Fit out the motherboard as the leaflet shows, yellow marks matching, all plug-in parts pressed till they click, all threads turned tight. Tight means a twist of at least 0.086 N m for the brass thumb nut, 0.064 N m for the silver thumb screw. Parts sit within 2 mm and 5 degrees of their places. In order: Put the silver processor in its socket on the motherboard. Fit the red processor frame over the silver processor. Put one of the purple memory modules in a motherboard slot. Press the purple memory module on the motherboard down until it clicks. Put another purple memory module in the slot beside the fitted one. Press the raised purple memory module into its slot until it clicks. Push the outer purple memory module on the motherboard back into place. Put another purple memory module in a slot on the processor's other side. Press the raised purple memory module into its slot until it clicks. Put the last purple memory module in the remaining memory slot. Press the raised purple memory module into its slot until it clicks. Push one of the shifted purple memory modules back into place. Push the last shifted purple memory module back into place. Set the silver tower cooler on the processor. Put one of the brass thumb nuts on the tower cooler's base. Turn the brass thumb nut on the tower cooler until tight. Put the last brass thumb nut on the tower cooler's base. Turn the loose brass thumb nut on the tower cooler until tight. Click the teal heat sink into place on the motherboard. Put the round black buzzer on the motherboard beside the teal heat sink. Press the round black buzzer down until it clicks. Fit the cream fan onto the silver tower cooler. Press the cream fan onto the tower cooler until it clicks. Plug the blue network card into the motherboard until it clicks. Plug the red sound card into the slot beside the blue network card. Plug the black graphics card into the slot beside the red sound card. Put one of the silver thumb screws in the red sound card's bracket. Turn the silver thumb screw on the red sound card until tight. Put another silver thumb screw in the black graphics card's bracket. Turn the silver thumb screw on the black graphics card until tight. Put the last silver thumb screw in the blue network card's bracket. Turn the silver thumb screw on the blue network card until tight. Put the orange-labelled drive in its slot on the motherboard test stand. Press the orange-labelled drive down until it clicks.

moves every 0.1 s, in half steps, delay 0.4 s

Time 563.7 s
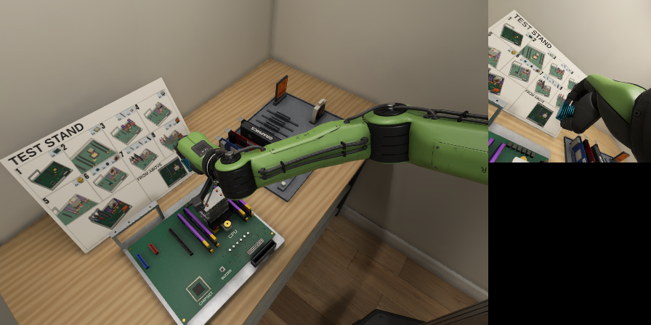C551 R464636358478589539439456566030t515524624i524569625m506569625r490543556e562592341

R507516400480498491500
R509518400481498489500
R511520402483498487500
R513522404483496487500
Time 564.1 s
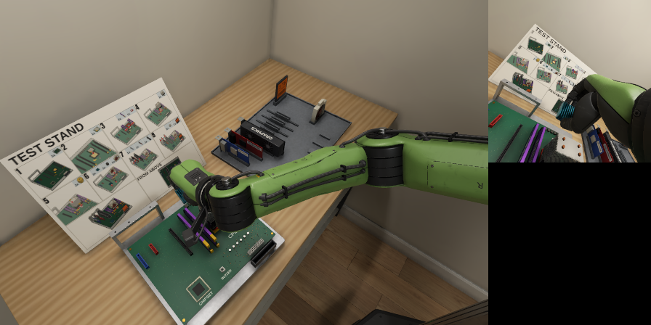C551 R463638337480594527438466571030t515524624i524569625m506569625r490543556e560600333

R515526407483496485500
R516540415483494485500
R513558429485494487500
R508578456486496491500
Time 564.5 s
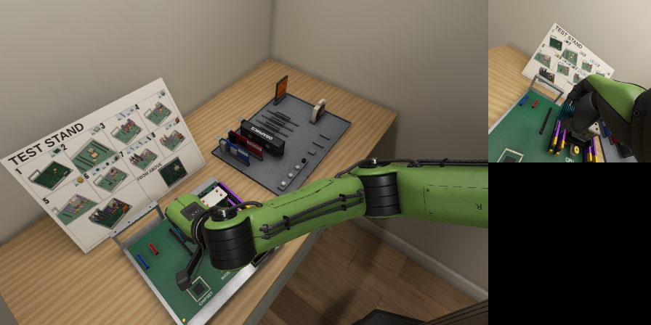C551 R466642316488598514435481573030t515524624i524569625m506569625r490543556e557608322

R503586482490496496500
R502560496
hold
R500500498
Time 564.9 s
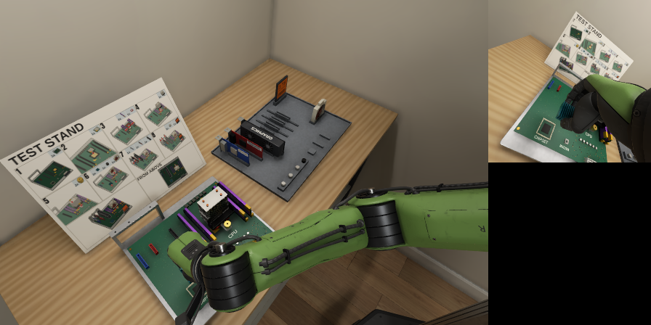C551 R469652299497600503431496572030t515524624i524569625m506569625r490543556e556615310

hold
hold
R500500500
R500506500
